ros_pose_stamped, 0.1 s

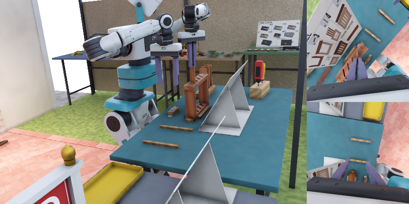R 377 -311 263, 0 1 -100, -100 -5 0, 66. L 385 -50 287, -1 -1 -100, -67 -74 1, 6. Base. Camera 942 -1405 577, -48 82 -31, 87 49 -8
right_pose: {position: {x: 0.3765, y: -0.3111, z: 0.2627}, orientation: {x: -0.724, y: 0.690, z: 0.004, w: 0.002}}
right_gripper: {position: 0.0655}
left_pose: {position: {x: 0.3850, y: -0.0497, z: 0.2868}, orientation: {x: 0.933, y: -0.361, z: -0.002, w: 0.005}}
left_gripper: {position: 0.0058}
base: {forward: 0.0000, left: 0.0000, turn_left: 0.000}

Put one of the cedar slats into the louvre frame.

right_pose: {position: {x: 0.3764, y: -0.3111, z: 0.2627}, orientation: {x: -0.724, y: 0.690, z: 0.003, w: 0.002}}
left_pose: {position: {x: 0.3850, y: -0.0497, z: 0.2428}, orientation: {x: 0.933, y: -0.361, z: -0.001, w: 0.006}}
left_gripper: {position: 0.0000}
base: {forward: -0.0002, left: 0.0000, turn_left: 0.000}
